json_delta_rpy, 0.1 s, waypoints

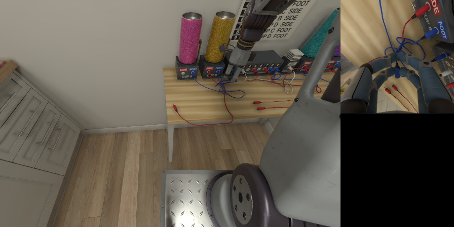R 801 -95 90, 0 0 -100, 90 -44 0, 0, tips 19 -6 144, 18 5 144, -18 11 146, -18 -11 146. Base. Head 0 55. Camera 304 190 493, 58 0 -82, 0 -100 0

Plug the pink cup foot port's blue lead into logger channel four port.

{"arm": {"position": {"x": 8.0, "y": -32.0, "z": -1.0}, "rotation": {"roll": 0.0, "pitch": 0.0, "yaw": 24.0}, "thumb": {"thumb_x": 0.1, "thumb_y": 13.5, "thumb_z": -7.5}, "index": {"index_x": 0.0, "index_y": -20.1, "index_z": -11.8}, "middle": {"middle_x": 0.0, "middle_y": -27.8, "middle_z": -15.0}, "ring": {"ring_x": 0.0, "ring_y": 28.0, "ring_z": -15.1}}, "base": {"forward": 0.3, "left": 0.1, "turn_left": 0.0}, "head": {"pan": 0.0, "tilt": -0.6}}
